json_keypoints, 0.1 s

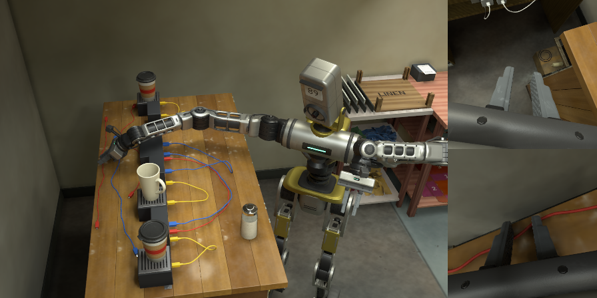R 400 -840 1115, 27 -72 -64, -94 -35 0, 26. L 463 195 1286, 62 1 -78, 1 -100 0, 24. Base. Camera 1650 272 2411, -72 -32 -61, -40 92 0
{"right": {"points": [367.9, -754.4, 1192.7, 421.7, -832.3, 1115.5, 378.8, -848.3, 1115.3]}, "left": {"points": [388.9, 194.5, 1380.2, 463.7, 173.2, 1286.2, 463.2, 217.2, 1286.2]}, "base": [0.0, 0.0, 0.000]}

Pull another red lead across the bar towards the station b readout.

{"right": {"points": [367.8, -754.7, 1192.5, 412.8, -835.9, 1115.2, 387.7, -845.3, 1115.1]}, "left": {"points": [389.0, 194.2, 1380.2, 463.8, 173.0, 1286.2, 463.3, 216.9, 1286.2]}}
